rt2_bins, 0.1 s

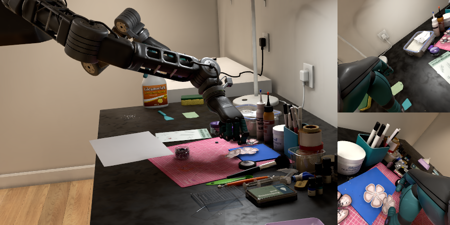R 603 -515 37, 0 -2 -100, 37 -93 2, 26, tips 16 19 106, 16 76 108, 6 44 74, -10 41 66. L 457 -48 184, 0 0 -100, -100 0 0, 96, tips 15 12 123, 21 -106 124, 4 -106 125, -13 -107 122. Camera 303 -1830 462, 9 97 -23, 99 -11 -8

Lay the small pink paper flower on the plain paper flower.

0 128 128 126 132 120 118 168 128 126 130 128 130 130 128 128 128 128 128 128 128 128 128 128 128 128 0 128 128 128 128 128 128 128 128 128 128 128 128
